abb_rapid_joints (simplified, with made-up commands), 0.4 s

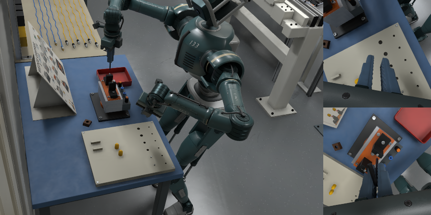R joints 103 24 -83 93 -78 101 -70, 450 -66 239, 0 0 -100, -64 -77 0, 5. L joints 95 75 -91 122 113 -72 -86, 369 220 155, 0 -48 -88, -77 57 -31, 14. Torso joints 412. Base. Camera 821 1250 1155, -34 -68 -65, -93 34 13
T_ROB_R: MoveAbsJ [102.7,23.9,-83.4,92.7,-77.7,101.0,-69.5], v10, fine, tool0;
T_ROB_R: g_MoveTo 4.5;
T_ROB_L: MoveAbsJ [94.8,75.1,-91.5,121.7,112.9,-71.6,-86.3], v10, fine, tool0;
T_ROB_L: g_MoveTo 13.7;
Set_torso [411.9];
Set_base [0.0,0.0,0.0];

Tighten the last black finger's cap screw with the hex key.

T_ROB_R: MoveAbsJ [98.7,27.1,-79.9,95.3,-80.7,102.9,-122.8], v60, fine, tool0;
T_ROB_R: g_MoveTo 0.0;
Set_base [-0.1,-0.1,0.0];
